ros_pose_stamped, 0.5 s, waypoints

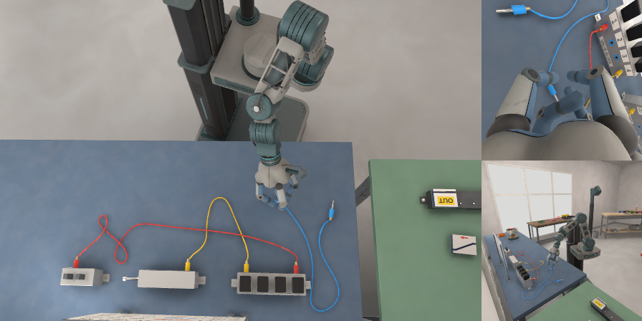R 272 -460 74, 34 -46 -82, -80 -60 1, 22, tips 0 -20 158, 26 0 158, 0 20 157, 24 0 99. Base. Camera 307 -721 1292, -15 27 -95, 94 35 -5
pose: {position: {x: 0.2719, y: -0.4597, z: 0.0741}, orientation: {x: 0.854, y: -0.424, z: 0.268, w: 0.138}}
gripper: {position: 0.0215}
thumb: {thumb_x: 0.0000, thumb_y: -0.0204, thumb_z: 0.1576}
index: {index_x: 0.0263, index_y: 0.0000, index_z: 0.1575}
middle: {middle_x: 0.0000, middle_y: 0.0201, middle_z: 0.1574}
ring: {ring_x: 0.0237, ring_y: 0.0000, ring_z: 0.0986}
base: {forward: 0.0000, left: 0.0000, turn_left: 0.000}

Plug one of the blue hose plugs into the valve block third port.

pose: {position: {x: 0.2849, y: -0.4525, z: 0.0712}, orientation: {x: 0.682, y: -0.654, z: 0.233, w: 0.230}}
gripper: {position: 0.0216}
thumb: {thumb_x: 0.0000, thumb_y: -0.0198, thumb_z: 0.1573}
index: {index_x: 0.0267, index_y: 0.0000, index_z: 0.1576}
middle: {middle_x: 0.0000, middle_y: 0.0205, middle_z: 0.1574}
ring: {ring_x: 0.0237, ring_y: 0.0000, ring_z: 0.0994}
